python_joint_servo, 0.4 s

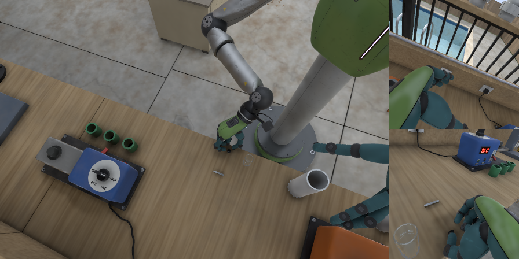R joints 49 27 -80 110 5 -83 115, 524 -15 16, 27 34 -90, 89 -45 9, 10, tips 18 29 106, 17 65 108, 6 43 74, -10 40 66, -21 39 60. L joints 96 57 -63 128 52 -95 138, 541 205 445, 68 -49 -55, -56 -83 5, 96, tips 15 12 123, 21 -106 124, 4 -106 125, -13 -107 122, -28 -104 102. Camera 730 134 855, -18 -32 -93, -78 62 -7
right.servo_j([0.856, 0.479, -1.397, 1.923, 0.092, -1.447, 2.003])
right.gripper.move(0.010)
right.move_thumb(0.018, 0.029, 0.106)
right.move_index(0.017, 0.065, 0.108)
right.move_middle(0.006, 0.043, 0.074)
right.move_ring(-0.010, 0.040, 0.066)
right.move_little(-0.021, 0.039, 0.060)
left.servo_j([1.671, 0.991, -1.097, 2.230, 0.899, -1.655, 2.402])
left.gripper.move(0.096)
left.move_thumb(0.015, 0.012, 0.123)
left.move_index(0.021, -0.106, 0.124)
left.move_middle(0.004, -0.106, 0.125)
left.move_ring(-0.013, -0.107, 0.122)
left.move_little(-0.028, -0.104, 0.102)

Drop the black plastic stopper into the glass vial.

right.servo_j([0.834, 0.474, -1.405, 1.897, 0.066, -1.419, 2.012])
right.move_thumb(0.017, 0.028, 0.107)
right.move_middle(0.006, 0.044, 0.074)
right.move_little(-0.021, 0.038, 0.060)
